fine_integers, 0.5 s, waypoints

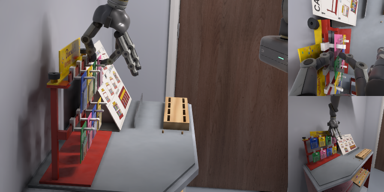R 673 -117 300, 27 -20 -94, -91 26 -31, 14, tips 0 -19 175, 30 123 159, 0 18 178, -30 123 158. Base. Camera 775 1270 564, -17 -95 -27, -99 17 4
67251,-11710,29971,-17851,24180,-4971,1371,0,-1882,17497,3034,12250,15870,0,1819,17792,-3034,12327,15834,0,0,0

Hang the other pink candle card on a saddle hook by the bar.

67106,-11685,32939,-17855,24176,-4972,1936,0,-2382,17697,3034,12445,15742,0,1782,17788,-3034,12426,15763,12,0,-1
